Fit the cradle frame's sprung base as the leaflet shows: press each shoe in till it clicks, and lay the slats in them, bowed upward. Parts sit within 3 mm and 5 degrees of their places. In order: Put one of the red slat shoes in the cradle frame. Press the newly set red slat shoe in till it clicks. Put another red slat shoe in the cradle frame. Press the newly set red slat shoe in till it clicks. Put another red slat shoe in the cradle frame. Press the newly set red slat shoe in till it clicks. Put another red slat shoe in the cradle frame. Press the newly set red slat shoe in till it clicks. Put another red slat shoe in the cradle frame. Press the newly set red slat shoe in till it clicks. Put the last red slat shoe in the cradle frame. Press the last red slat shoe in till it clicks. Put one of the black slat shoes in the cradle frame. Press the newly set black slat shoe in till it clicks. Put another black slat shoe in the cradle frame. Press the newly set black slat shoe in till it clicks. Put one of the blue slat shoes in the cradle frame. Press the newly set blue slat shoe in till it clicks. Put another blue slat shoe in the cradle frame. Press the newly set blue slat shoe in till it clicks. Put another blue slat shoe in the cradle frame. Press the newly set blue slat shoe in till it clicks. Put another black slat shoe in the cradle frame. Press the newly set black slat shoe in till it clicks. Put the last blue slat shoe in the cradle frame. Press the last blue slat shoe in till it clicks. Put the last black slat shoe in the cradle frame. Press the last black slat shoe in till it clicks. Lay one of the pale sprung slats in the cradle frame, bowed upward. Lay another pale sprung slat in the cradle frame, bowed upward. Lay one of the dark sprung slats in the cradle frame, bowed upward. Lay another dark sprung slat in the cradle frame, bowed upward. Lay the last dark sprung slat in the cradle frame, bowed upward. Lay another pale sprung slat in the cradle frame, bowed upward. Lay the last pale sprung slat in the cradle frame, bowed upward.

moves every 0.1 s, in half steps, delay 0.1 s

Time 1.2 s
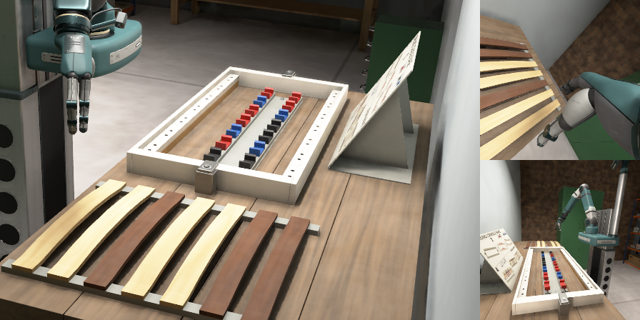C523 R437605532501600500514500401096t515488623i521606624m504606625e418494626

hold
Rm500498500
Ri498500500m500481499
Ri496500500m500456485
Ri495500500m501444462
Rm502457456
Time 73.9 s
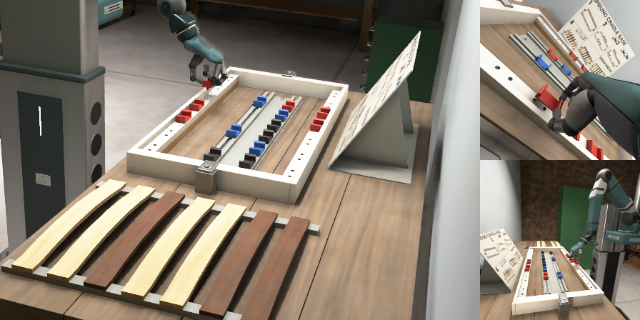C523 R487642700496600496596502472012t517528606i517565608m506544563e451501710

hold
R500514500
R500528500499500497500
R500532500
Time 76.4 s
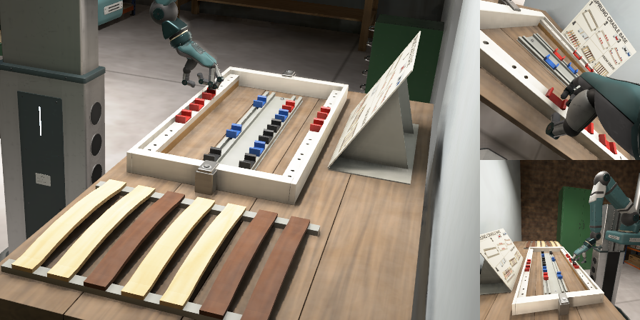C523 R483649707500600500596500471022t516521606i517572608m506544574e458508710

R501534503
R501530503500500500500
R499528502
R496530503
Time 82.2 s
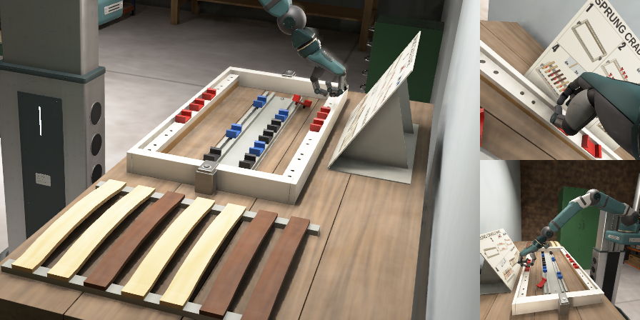C523 R570642692504600502596497473000t517538607i519553608m507544574e473535711

R500500500t500501501i499500502
Rt500493509i497513513
Rt496473518i495534518
Rt500460516i497547512
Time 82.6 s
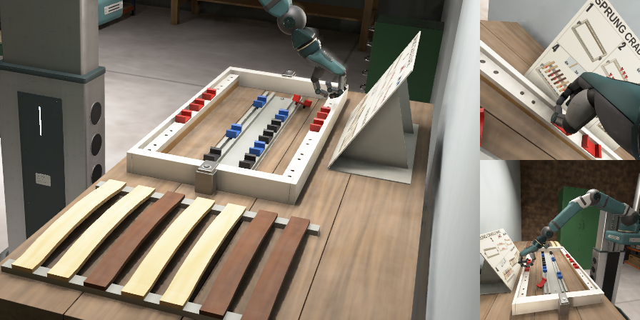C523 R570642692504600502596497473009t517531616i516566622m507544574e473535711

Rt498460508i498540502
Rt501473500i501522497
Rt499486498
hold
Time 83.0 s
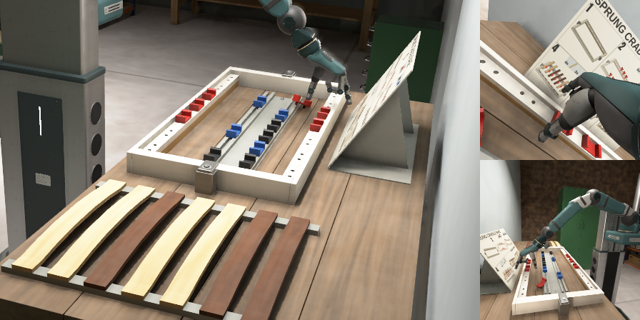C523 R570642692504600502596497473069t516490624i515605624m506544575e473535711

hold
hold
R492500494503504499500t500514501i500483502
R480500486504510495500t500516501i500482502
R467498476508518493500t500514501i500485501
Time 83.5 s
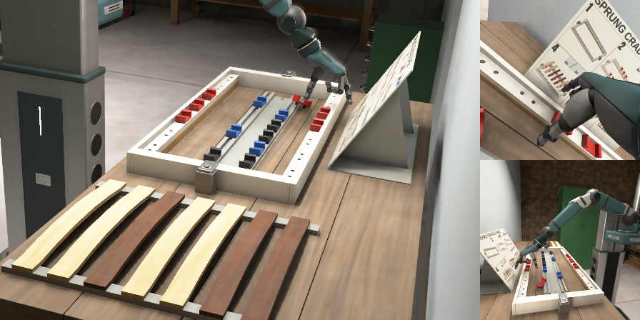C523 R570642691505600503596496471060t515495624i515596625m506544575e472533711

R459498470511522490500t500512500i500489500
R455498465511524490500t500513500i500489500
R455498465511524490500t500513500i500489500
R453500464512524488500t500511500i500495500
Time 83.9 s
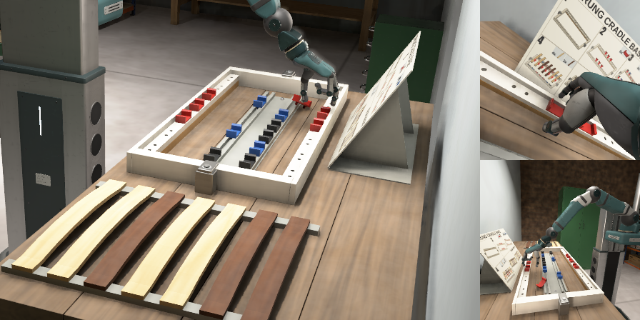C523 R562642686513599509590493456036t515512625i515580626m506544575e469528707

R452500466512526488500t500502500i500495500
R452500466512524488500t500502500
R455500465511524490500t500498500i500499500
R455500465511524490500t500504499i500495499m500500499
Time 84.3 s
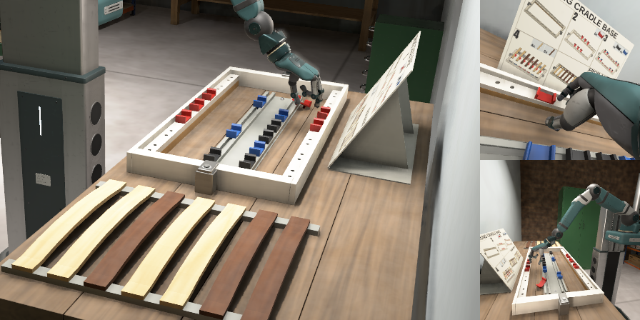C523 R552642679523596514580490440027t515518625i515574626m506544575e466523703

R455500465512524488500t500503500i500499500m500499500
R452500466512524488500t500505499i500495499m500500499
R452500466512524488500t500499500i500501500m499500500
R455500465510524487500t500499500
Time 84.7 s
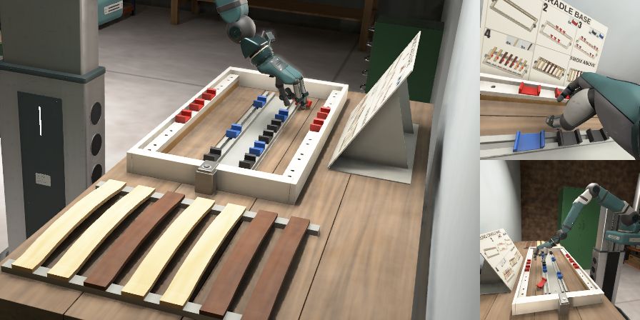C523 R543641672534592518567490426021t515521624i515571625m507544574e463521699

R455500468510522487500t500499500m500500501
R464500474510518489500
R474500481506514492500
R485502489
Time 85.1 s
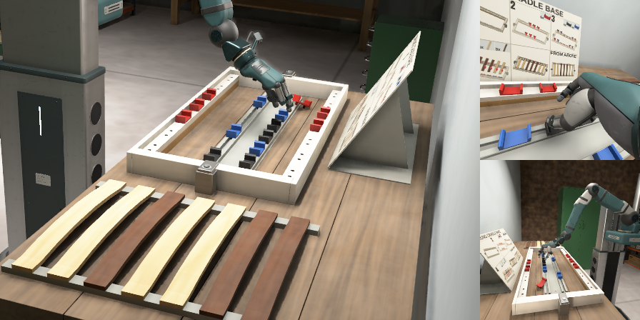C523 R536641667544588519555490417023t515520624i515573625m506544574e460520696

hold
hold
hold
B501500500
B507500500
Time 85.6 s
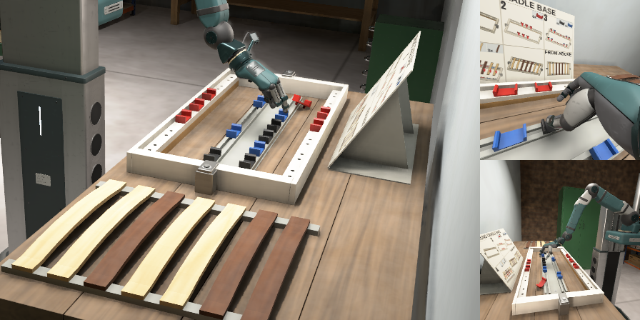C523 R535641665545587518553490416023t515520624i515573625m506544575e460520696

B519500500
B534500500
R502500505500500500500 B547500500
R501500503 B557500500
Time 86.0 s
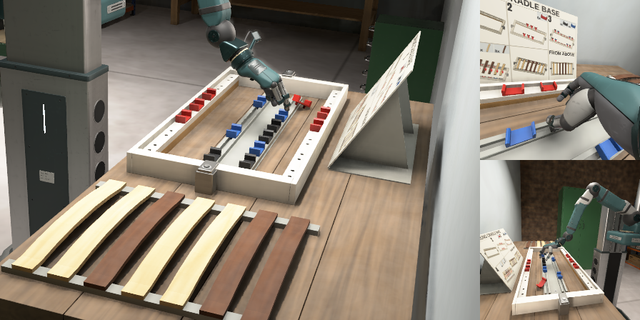C523 R537641674546587519553490416023t515520624i515573625m506544575e464520707

B562500500
B564500500
B563500500
B558500500
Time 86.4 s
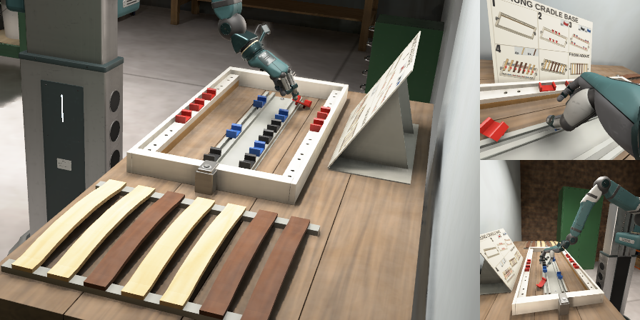C523 R545641699546587518553490416023t515520624i515573625m506544575e471520732

B550500500
B538500500
B525500500
hold
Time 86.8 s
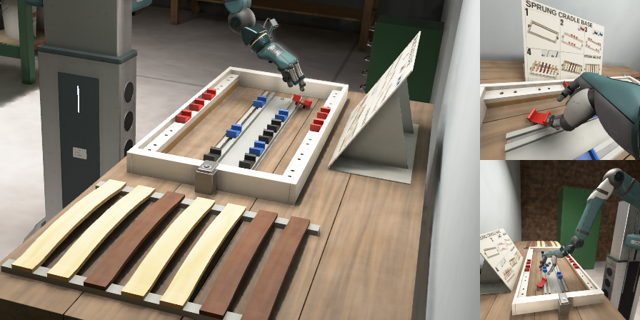C523 R550641717545587518553490416023t515520624i515573625m506544575e476520748

hold
hold
hold
hold
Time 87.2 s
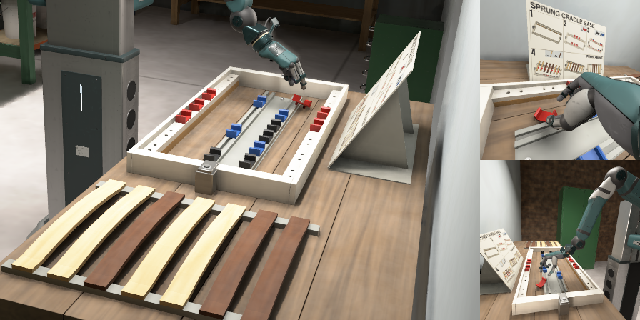C523 R551641718546587519553490416023t515520624i515573625m506544575e476520748

hold
hold
hold
R500502500
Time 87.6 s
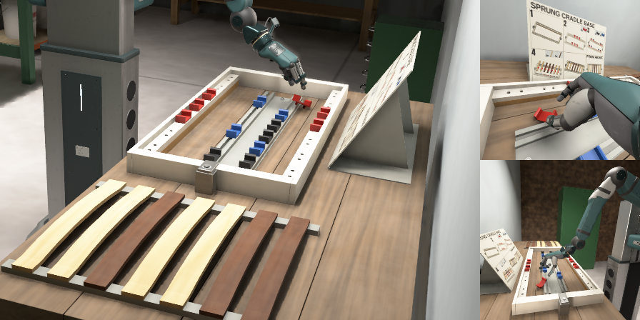C523 R551641718546587518553490416023t515520624i515573625m506544575e476520748

R501512498
R501524498
R502530496
R502532496500500500500
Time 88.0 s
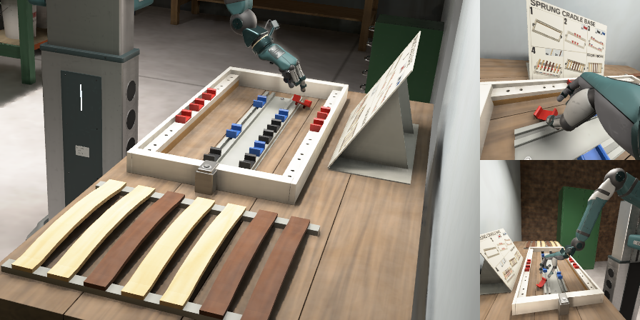C523 R551645718545587518553490416023t515520624i515573625m506544575e478523747

R501528498
R501522498
R501512498
hold
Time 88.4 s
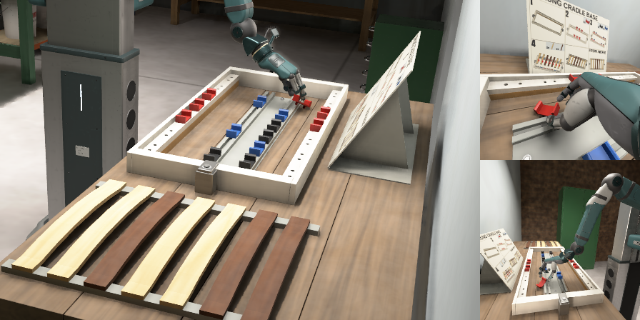C523 R551650717545587518553490416023t515520624i515573625m506544575e479527746

hold
Rt500504500i500496500
hold
hold
Rt500503500i500496500
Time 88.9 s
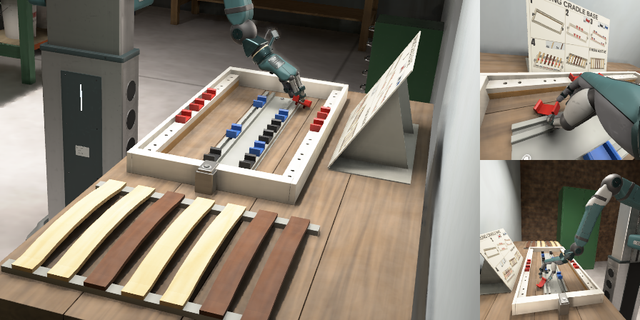C523 R551650717545587518553490416018t515524624i516570625m506544575e479527746

Rt500503500i500496500
hold
Rt500503500i500496500
Rt500503500i500496500
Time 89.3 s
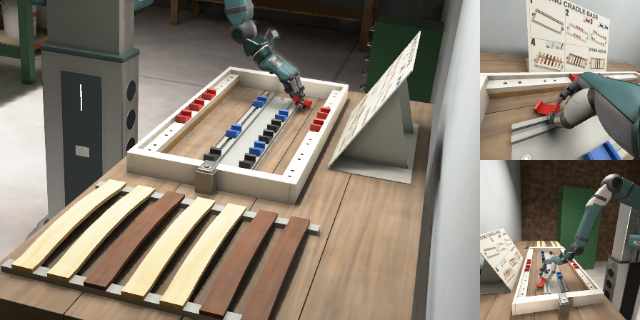C523 R551650717545587518553490416013t516527624i516565625m506544575e479527746

Rt499500500i500501500
Rt500502499i500497499m500500499
Rt500506499i500493498m500500497
Rt501510498i501490497
Rm500500497
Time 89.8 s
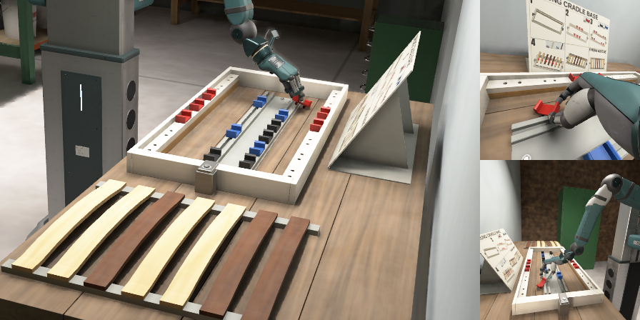C523 R551650717545587518553490416012t515527624i515564625m506544572e479527746

Rt501510498i502491498m500500497
Rm500500497
Rm500500497
Rm500500497
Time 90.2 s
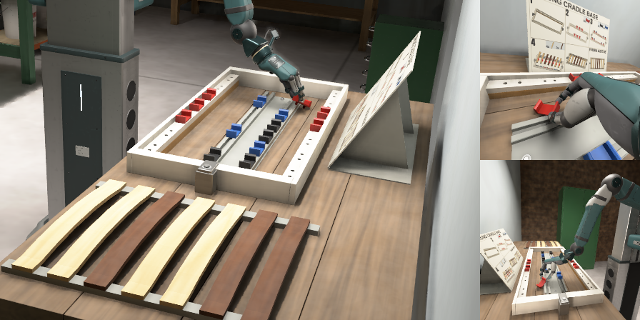C523 R551650717545587518553490416011t515528624i516564625m507544569e479527746

R500498500
R500484500m500500497
R500466500
R499448502m500500497
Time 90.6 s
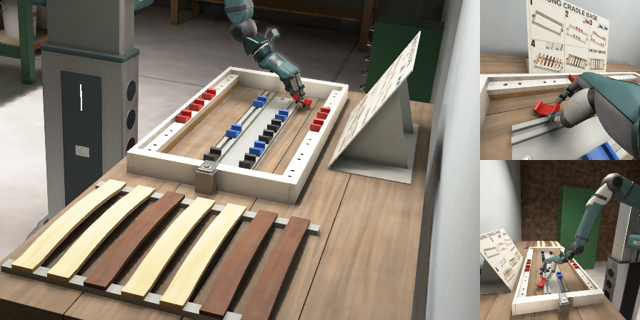C523 R551647717545587518553490416011t515528624i516564625m507544566e478525747

R500442504499498502500
R503454508494492508500
R506474512490484513500m500501499
R506488516488480516500
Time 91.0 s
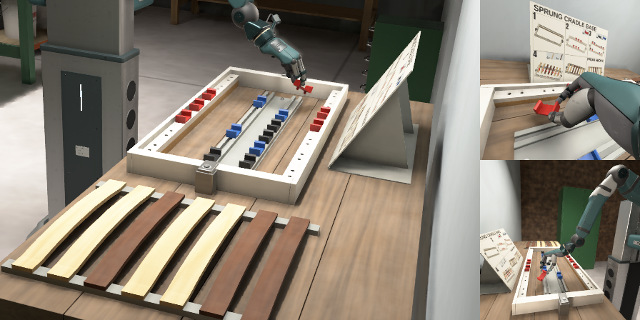C523 R551638718540590517558490419011t515528624i516564625m507544564e475517749

R505496518488480516500
R505498518488480516500
R505498518486478516500
R505498518486478516500
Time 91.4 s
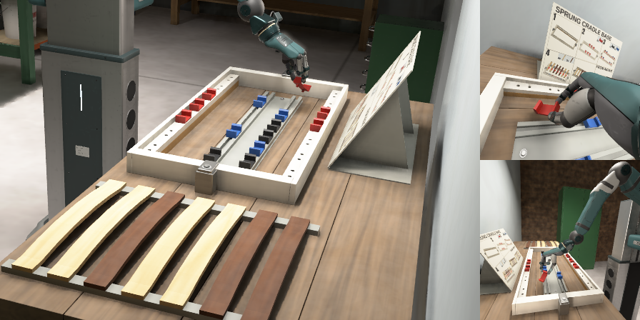C523 R552638722527595514570490430012t515528624i516564625m507545563e475515752

R505500518489478515500
R505500518489478515500
R505498518489478515500
R505498518489478515500
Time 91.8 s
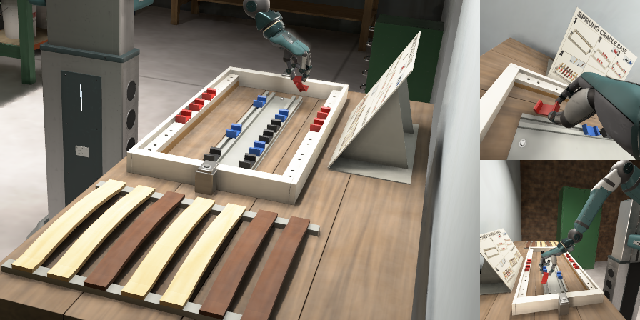C523 R552638725515598509581492442012t515528624i516564625m507545563e475514754

R505498518489476515500
R505498518489476515500
R505498518490476513500
R504500520490476513500
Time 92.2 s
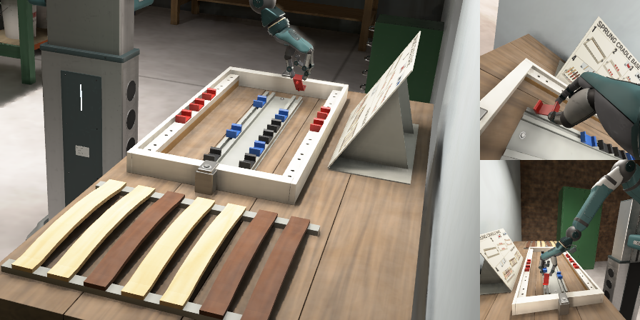C523 R553637728504600502590497457012t515528624i516564625m507545563e476514756

R504500520490478511500
R504500515491482509500
R502500510495486506500
hold
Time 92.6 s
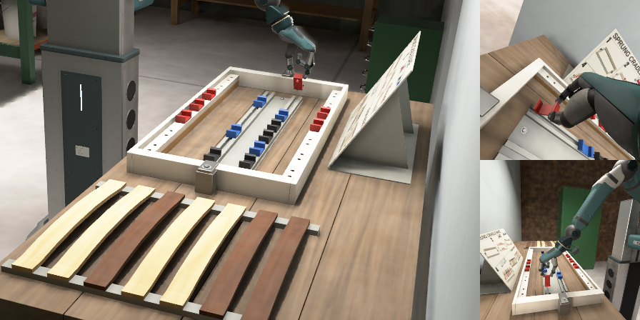C523 R553638731498600496595501470012t515528624i516564625m507545563e476514757

R501500503499498502500
hold
hold
hold
R498510499499500497500
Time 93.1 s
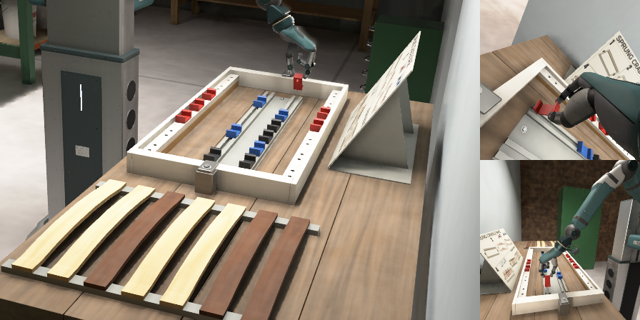C523 R553638731497600495596502471012t515528624i516564625m507545563e477514758

R496522498500502496500
R496528498
R498526499
R499520493498500499500
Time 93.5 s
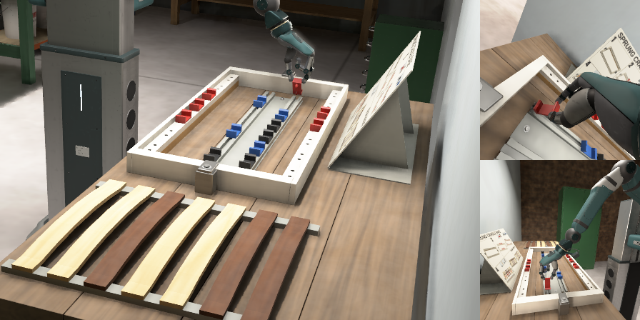C523 R553643731499600495595500470012t515528624i516564625m507545563e478517757

R495516487
R493514481497500501500
R494514480497500501500
R494516480497500501500
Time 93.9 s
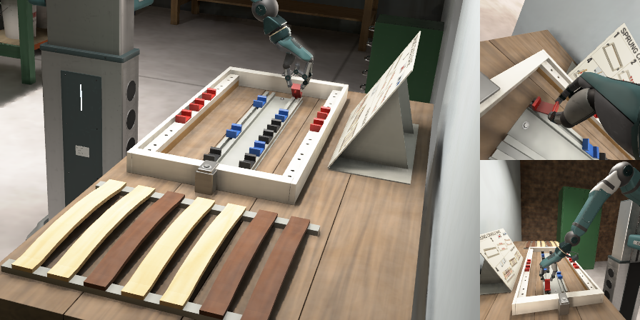C523 R552646728498600494595500470012t515528624i516564625m507545563e479519755

R495518482497500501500
R495520487
R495522487497500501500t502509498
R496524489
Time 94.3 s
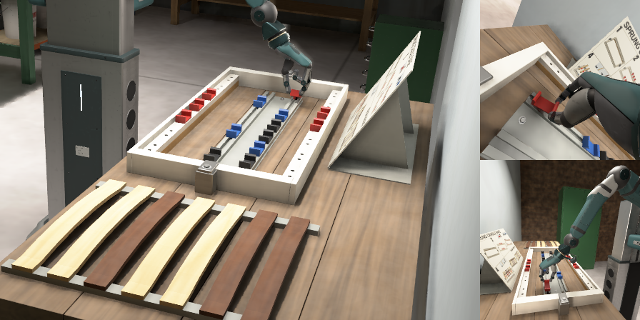C523 R551650725498600492595500470012t515528624i516564625m507545563e480522753

R497522492t501507498i500493498
R498512495t500502499i500498499
Rt499499500i500501500
Rt499497500i500503500
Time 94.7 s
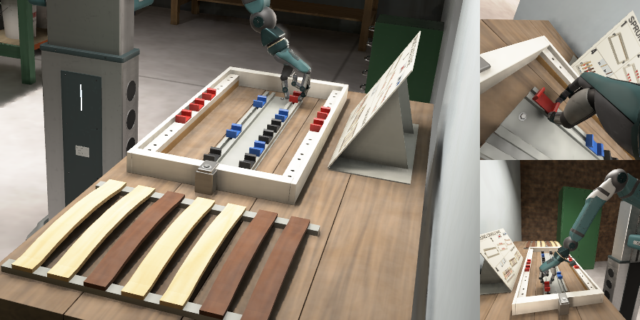C523 R550652723498600492595500470013t516527624i516565625m507545563e481525752

Rt499495500i500505500
Rt499493500i500508500m500499505
Rt500495500i500506500m500498507
Rm500498508
